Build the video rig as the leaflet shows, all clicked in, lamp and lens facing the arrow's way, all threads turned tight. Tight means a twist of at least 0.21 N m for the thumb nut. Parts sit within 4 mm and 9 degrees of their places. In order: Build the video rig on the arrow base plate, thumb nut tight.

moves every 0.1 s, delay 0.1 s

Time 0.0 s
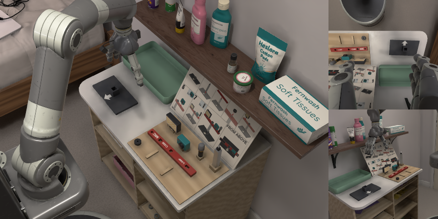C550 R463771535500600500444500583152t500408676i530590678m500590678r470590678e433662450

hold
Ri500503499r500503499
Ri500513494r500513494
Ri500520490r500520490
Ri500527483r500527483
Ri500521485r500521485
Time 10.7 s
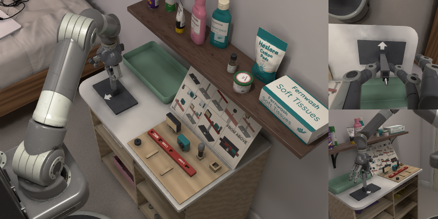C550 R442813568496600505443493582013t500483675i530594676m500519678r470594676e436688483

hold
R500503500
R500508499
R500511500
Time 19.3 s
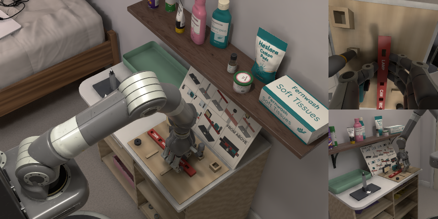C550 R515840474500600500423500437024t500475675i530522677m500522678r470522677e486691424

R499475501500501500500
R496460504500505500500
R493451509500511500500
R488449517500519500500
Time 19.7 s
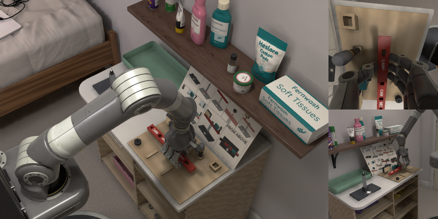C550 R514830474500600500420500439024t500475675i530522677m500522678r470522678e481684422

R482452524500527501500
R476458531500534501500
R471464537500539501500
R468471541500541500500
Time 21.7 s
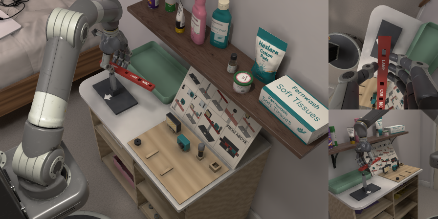C550 R448793561500600500559500581024t500475675i530522677m500522678r470522678e431679477

R472503536501512499500t500528488m500483494r500484494
R480506525501506500500
R489511514501502500500
R497510505
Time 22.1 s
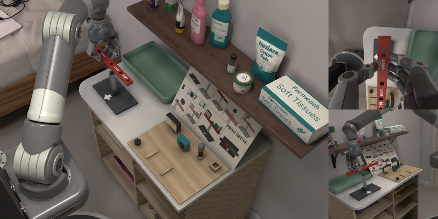C550 R433795580500600500580500560024t500475675i530522677m500522678r470522678e424690488

hold
R500499500
hold
hold
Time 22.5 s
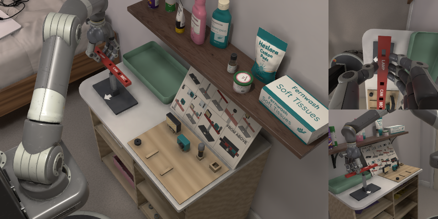C550 R432797581500600501580500560024t500475675i530522677m500522678r470522678e423691489

R501501498499501500500
R501503497498501500500
R500506498
R500508500
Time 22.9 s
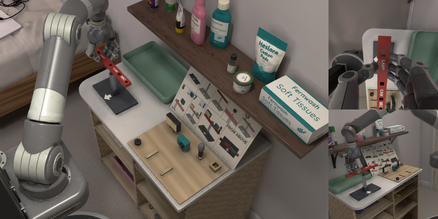C550 R433798581500600499581500559024t500475675i530522677m500522678r470522678e423692490

R500509500
R500508499
R500507499
R500506500500500499500
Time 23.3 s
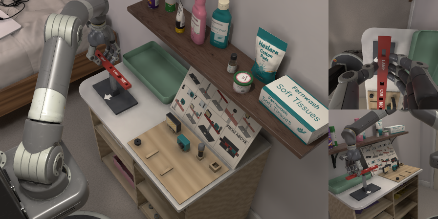C550 R432801581500600499581501559024t500475675i530522677m500522678r470522678e424694491

R500506500
R500506500
R500506499
R500505500
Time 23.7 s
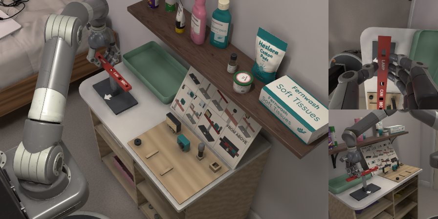C550 R433805581501600499581500559024t500475675i530522677m500522678r470522678e423695492

R500503500
hold
hold
R500500500t500522492i500492498m500485495r500490497
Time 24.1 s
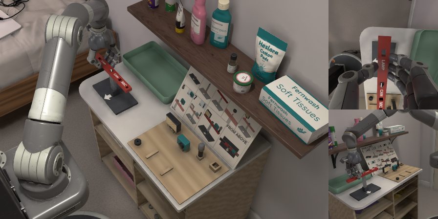C550 R433806581501600499581500559024t500475675i530522677m500522678r470522677e424696492

Rt500509500i500503501m500499502r500503501
Rt500481509i500550505m500524507r500549505
Rt500449507i500584491m500549505r500584492
Rt500438500i500581482m500554500r500586479
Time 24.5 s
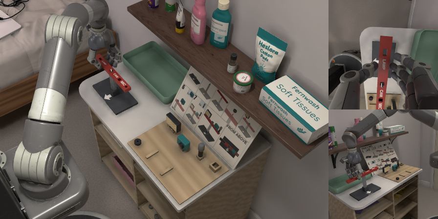C550 R432806581501600499581500559045t500468681i530551684m500536683r470550684e423696492

R500500499t500452494m500543494r500546481
Rt500474492m500524493r500518489
Rt500486495i500513489r500512490
Rt500491496i500510492
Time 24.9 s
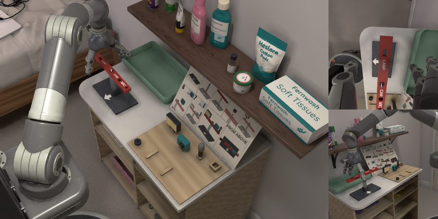C550 R433807581501600499581500559151t500413678i530616664m500588679r470617663e423695492

Rt500495498
Rt500499499m500501500r500505496
hold
R500498500t500506500m500493500r500503497
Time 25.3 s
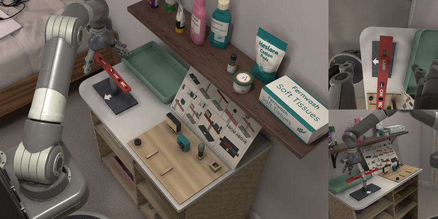C550 R433807581501600499581500559152t500408676i530625657m500591678r470623658e424696492

R501491498t500512500m500487500
R504484493t500511500m500488500
R509484482t500509499m500489499
R513488472t500507499m500488500
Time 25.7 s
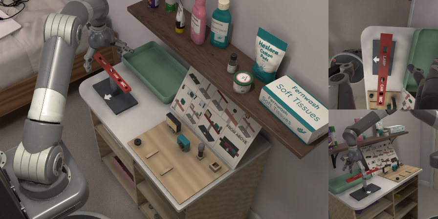C550 R434802578501600499581500559135t500419677i530625657m500577678r470625657e424693490

R517492464t500507500m500488500
R519495459t500507500m500487500
R521497457499498500500t500507500m500488500
R521497457499496501500t500508499m500488500
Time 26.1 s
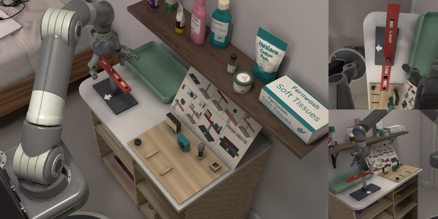C550 R441799562501600499580500560111t500427676i530625657m500561678r470625657e427681480

R520498457499494501500t500508499m500488500
R520498456500493500500t500509500m500488500
R520498457500492500500t500509500m500488500
R520498457499492500500t500510500m500488500
